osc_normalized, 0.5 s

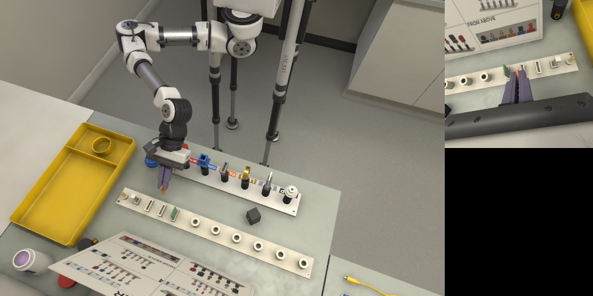R 788 -44 123, 67 0 -75, 0 -100 0, 3. Base. Camera 1035 245 903, -47 -19 -86, -36 93 -1

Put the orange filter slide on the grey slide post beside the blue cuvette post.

[-0.440, 0.491, 0.143, 0.000, 0.000, 0.000, 0.94, 0.000, 0.000, 0.000]
